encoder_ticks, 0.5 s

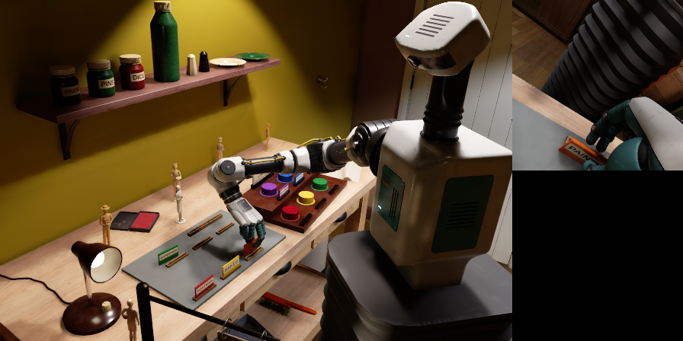R joints -4 62 100 99 -109 -112, 257 -419 929, -4 6 -100, -60 79 7, 17, tips 15 31 124, 24 63 125, 7 62 125, -10 40 66, -22 39 59. Torso joints 433. Base. Camera 489 687 1684, -19 -89 -42, -98 20 2
2000,2750,3188,3173,813,776,17,15,31,124,24,63,125,7,62,125,-10,40,66,-22,39,59,433,0,0,2048

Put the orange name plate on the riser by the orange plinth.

2003,2733,3180,3153,804,768,13,15,34,124,24,59,125,7,58,125,-10,40,66,-21,39,59,433,0,0,2048
